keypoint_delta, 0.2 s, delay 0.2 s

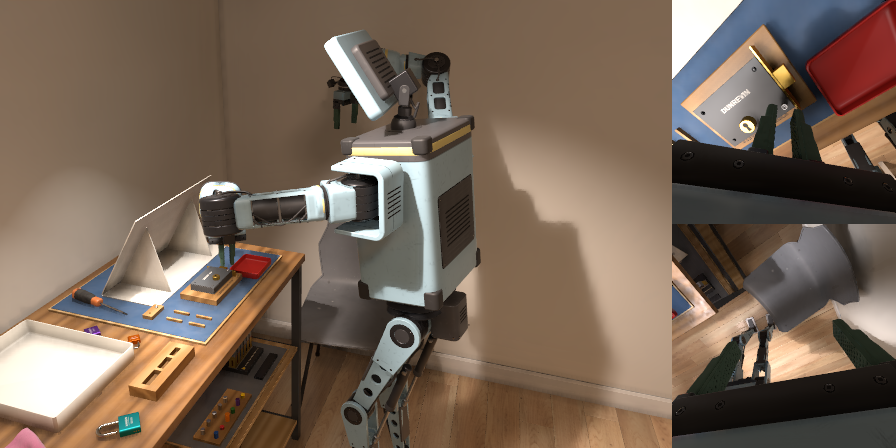R 51 469 2001, 0 100 0, 54 0 84, 110. L -309 789 1487, -2 100 0, 92 2 39, 18. Base. Camera 1728, 1 40 92, 100 -3 0

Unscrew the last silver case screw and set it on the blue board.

R500500500 L500504499500500501500500501 B500500500
